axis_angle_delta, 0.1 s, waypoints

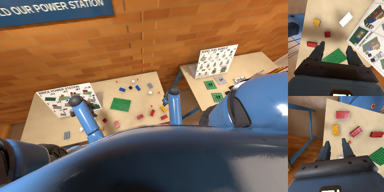R 346 -269 907, 0 0 -100, -39 92 0, 38. L 400 340 918, 0 0 -100, 95 31 0, 70. Base. Camera 91 -14 1684, 42 -9 -90, -22 -98 0

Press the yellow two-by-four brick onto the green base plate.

right position: 0.0 0.1 -3.4
left position: 0.0 0.1 -3.5; rotation: -0.44 0.60 0.67 0.2
base: 0.1 0.0 0.0
